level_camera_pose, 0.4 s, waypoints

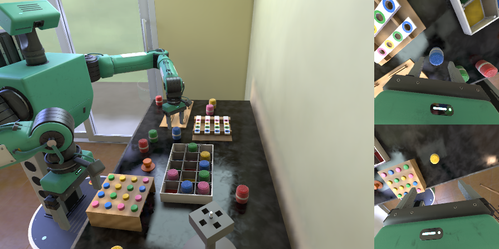R -268 443 389, 0 100 0, -28 0 -96, 110. L -78 601 1011, -1 100 0, -78 -1 -63, 63. Base. Camera 684, -2 51 86, 100 4 0
R433611347500600500472500404110 L480650503499600500422499437063 B500500500

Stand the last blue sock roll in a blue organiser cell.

L481657502
